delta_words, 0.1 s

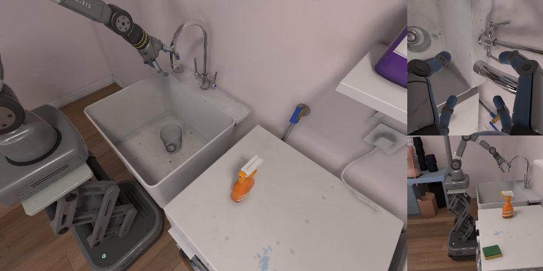R -136 415 680, 43 80 42, 90 -43 -11, 90, tips 0 -52 123, 52 0 123, 0 52 123, -51 0 123. Camera 968, 2 79 61, 100 -3 0

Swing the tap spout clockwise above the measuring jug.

R left 31 up 8 near 30 tipnear 1 tipleft 1 open 2t500499500i501500500m500501500r499500500
